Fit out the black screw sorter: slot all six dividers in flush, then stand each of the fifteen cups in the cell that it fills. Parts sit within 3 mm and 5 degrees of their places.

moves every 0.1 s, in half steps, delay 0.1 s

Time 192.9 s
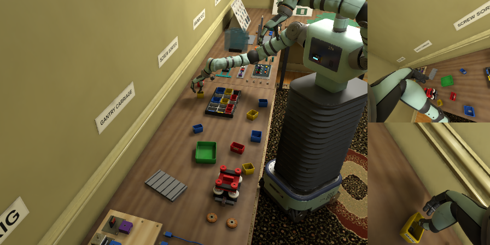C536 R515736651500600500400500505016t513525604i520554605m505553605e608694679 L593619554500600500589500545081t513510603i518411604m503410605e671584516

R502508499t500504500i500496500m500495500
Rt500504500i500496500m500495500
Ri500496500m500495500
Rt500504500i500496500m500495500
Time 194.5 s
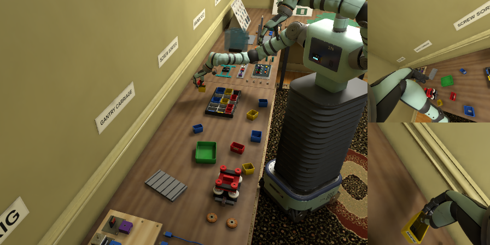C536 R519723646499600500400499507000t513533604i520545605m505543605e607693679 L593619554501600500589500545081t513510603i518411604m503410605e671584516

R565498392500516500500
R565498392500516500500
R564500396500516500500
R560500403500516500500e514522419
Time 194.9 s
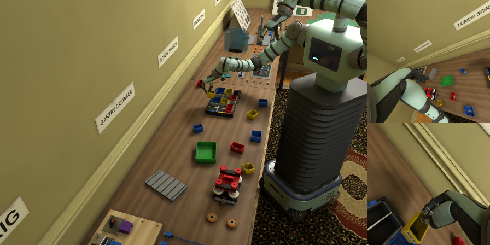C536 R532722623500600500402500520000t513533604i520545605m505543605e610701665 L593619554501600500589500545081t513510603i518411604m503410605e671584516

R552508415501514498500e513514427
R544516429501510498500e514510439
R529520457500506500500
R513520483
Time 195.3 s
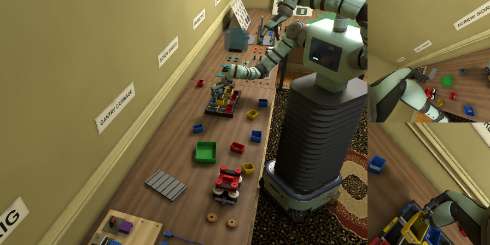C536 R543724604500600500405500530000t513533604i520545605m505543605e614705649 L593619554500600500589500545081t513510603i518411604m503410605e671584516

R505514497
R502506501
Rt500511496m500495498
hold
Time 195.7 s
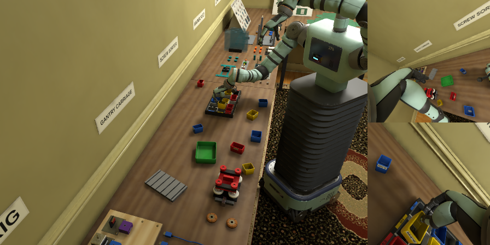C536 R545726602500600500405500531000t513533604i520545605m505543605e615706648 L593619554500600500589500545081t513510603i518411604m503410605e671584516

hold
R498504501498488499500
R495510503498478499500
R497516503498484499500
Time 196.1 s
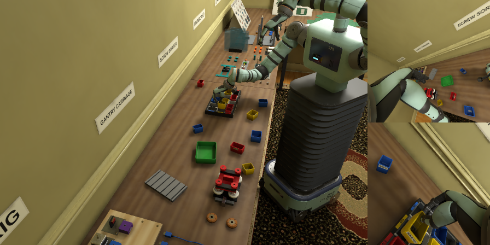C536 R544727602500600500404500527000t513533604i520545605m505543606e614706650 L593619554500600500589500545081t513510603i518411604m503410605e671584516

R499518502
R502516501500498500500
R502514499
R502514499
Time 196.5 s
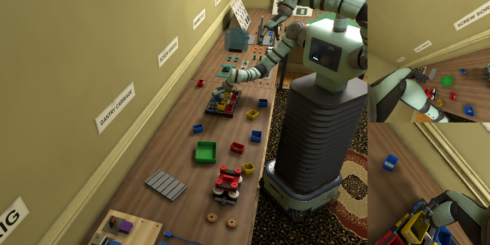C536 R544730602501600499402501520000t513533604i520545605m505543606e614706653 L593619554500600500589500545081t513510603i518411604m503410605e671584516

R502512501
R502508501
hold
hold
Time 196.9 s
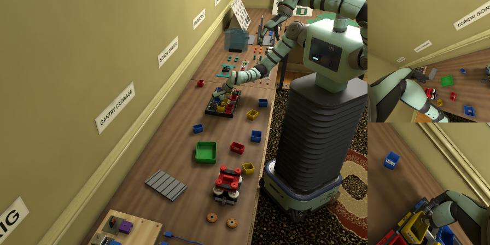C536 R544733602501600499402501520000t513533604i520545605m505543606e614706654 L593619554500600500589500545081t513510603i518411604m503410605e671584516

hold
R502504499
R502510499
R504516499
R504518501t500508498i499496499m500496498
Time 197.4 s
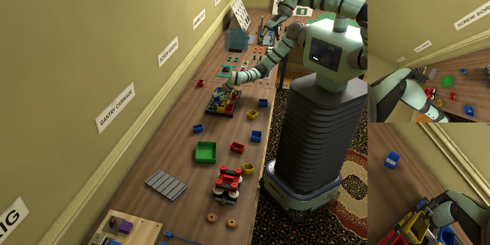C536 R544734602501600499402501520000t513533604i520545605m505543606e615706654 L593619554500600500589500545081t513510603i518411604m503410605e671584516

R502516501t500503499i500499499m500499499
R502512499t500499500i500501500m500501500
Ri500502500m500501500
Rt500498500i500502500m500502500
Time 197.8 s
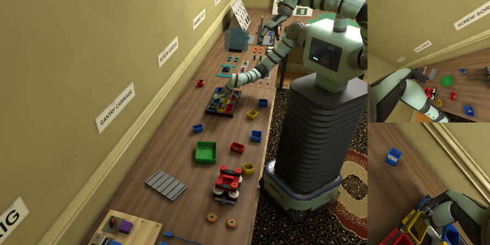C536 R544737602501600499402501520001t513532605i521545605m506544606e615707654 L593619554500600500589500545081t513510603i518411604m503410605e671584516

Rt500498500i500503500m500503500
Rt500494500i500506500m500508500
Ri500506500m500511500
Rm500507500
